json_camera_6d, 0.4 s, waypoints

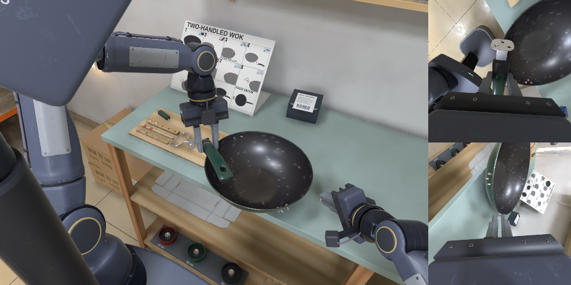R 273 137 724, -22 -13 97, -38 -90 -21, 7. L -17 8 783, 9 89 45, 94 -22 25, 31. Base. Camera 746, 0 -74 -67
{"right": {"position": [0.273, 0.137, 0.724], "rotation": [-0.899, 0.411, -0.151, -0.378, -0.902, -0.208], "gripper": 0.007}, "left": {"position": [-0.017, 0.008, 0.783], "rotation": [-0.318, -0.405, 0.858, 0.944, -0.218, 0.247], "gripper": 0.031}, "base": [0.000, 0.000, 0.000]}

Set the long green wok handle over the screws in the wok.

{"right": {"position": [0.283, 0.142, 0.728], "rotation": [-0.958, -0.033, -0.284, 0.107, -0.963, -0.249], "gripper": 0.004}, "left": {"position": [0.065, 0.053, 0.733], "rotation": [-0.316, -0.403, 0.859, 0.944, -0.219, 0.245], "gripper": 0.001}, "base": [0.000, 0.000, 0.000]}
